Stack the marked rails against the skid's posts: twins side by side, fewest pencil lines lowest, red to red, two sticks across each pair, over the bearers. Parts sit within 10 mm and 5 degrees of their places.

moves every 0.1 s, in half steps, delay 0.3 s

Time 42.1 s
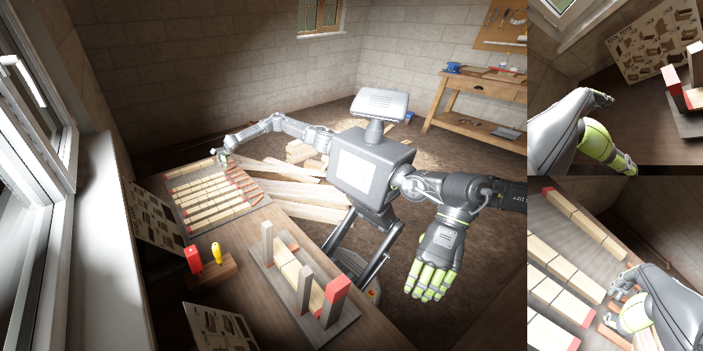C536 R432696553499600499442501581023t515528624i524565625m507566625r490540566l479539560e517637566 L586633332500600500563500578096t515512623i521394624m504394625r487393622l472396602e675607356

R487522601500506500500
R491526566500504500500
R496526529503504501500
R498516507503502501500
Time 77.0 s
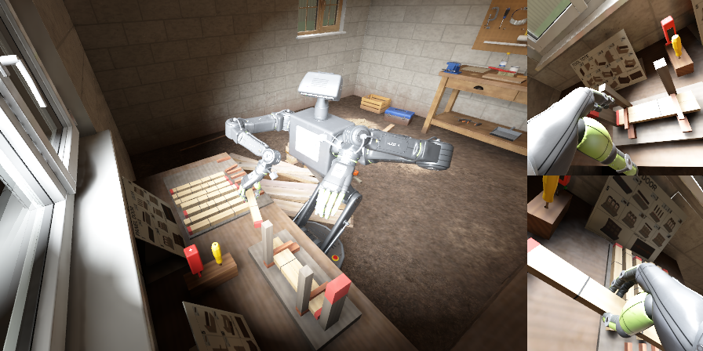C536 R480684459499600499404499473030t515525624i524569625m506569625r490542556l478542551e459628528 L547633395500600500563500578096t515512623i521394624m504394625r487393622l472396602e635607420

hold
hold
hold
hold
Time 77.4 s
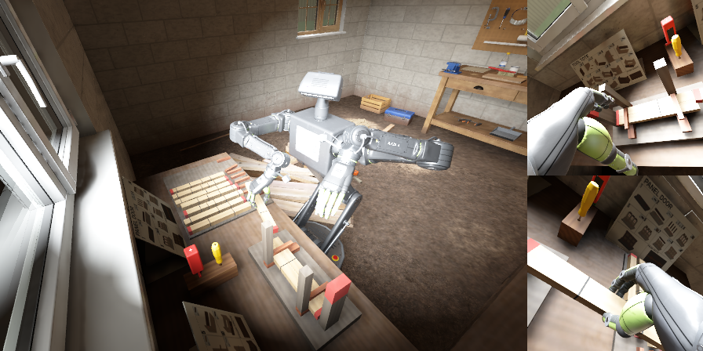C536 R489683450499600500407499464030t515525624i524569625m506569625r490542556l478542551e465629520 L547633395500600500563500578096t515512623i521394624m504394625r487393622l472396602e635607420

hold
hold
R498496505
hold
hold
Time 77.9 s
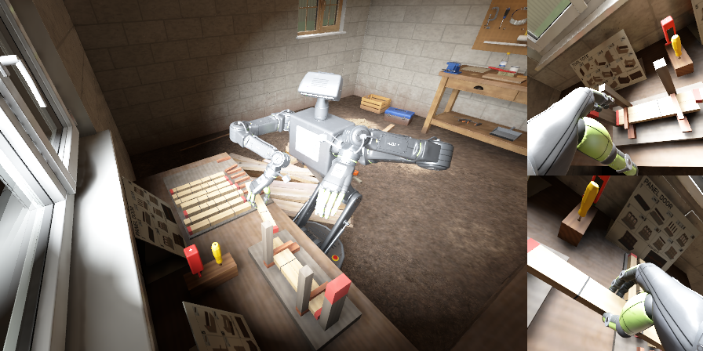C536 R489683450499600499407499464030t515525624i524569625m506569625r490542556l478542551e465629520 L547633395500600500563500578096t515512623i521394624m504394625r487393622l472396602e635607420

Rt504540483m500481493r500501500
hold
B500502501
B502510504
